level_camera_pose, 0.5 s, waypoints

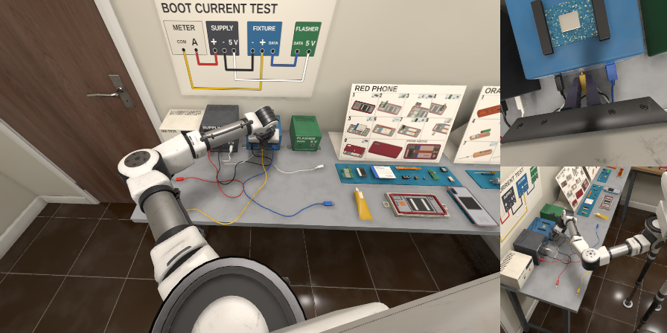R 52 546 589, 2 90 44, 100 0 -4, 11. Camera 595, 0 76 66, 100 0 0
R513636397502590544600500496011

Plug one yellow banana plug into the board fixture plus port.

R513637400502590544600500496000
